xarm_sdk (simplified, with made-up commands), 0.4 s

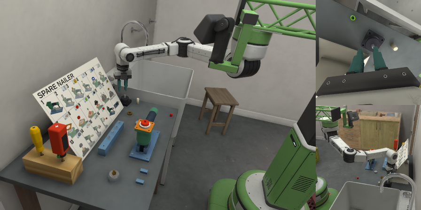R 913 -72 97, -1 0 -100, -81 -59 1, 27. Base. Camera 465 900 657, 19 -83 -52, -95 -29 11
arm.set_servo_cartesian([912.6, -72.1, 97.2, 179.4, 0.2, -53.7])
arm.set_gripper_position(244)
base.move(0.0, 0.0, 0.0)

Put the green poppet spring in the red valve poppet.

arm.set_servo_cartesian([976.8, -114.9, 67.9, 179.7, -0.3, -69.9])
